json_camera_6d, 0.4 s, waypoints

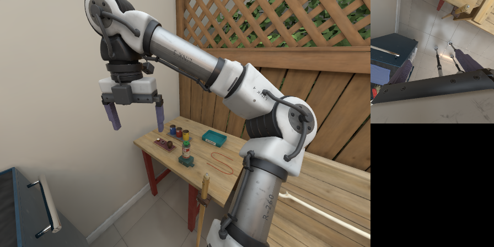R -125 6 333, 0 86 51, 100 4 -6, 110. Base. Camera 650, 0 -86 -50
{"arm": {"position": [-0.125, 0.006, 0.333], "rotation": [0.072, -0.504, 0.861, 0.997, 0.037, -0.062], "gripper": 0.110}, "base": [0.000, 0.000, 0.000]}

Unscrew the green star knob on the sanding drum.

{"arm": {"position": [-0.125, 0.006, 0.333], "rotation": [0.072, -0.503, 0.861, 0.997, 0.037, -0.063], "gripper": 0.110}, "base": [0.110, 0.043, -0.070]}
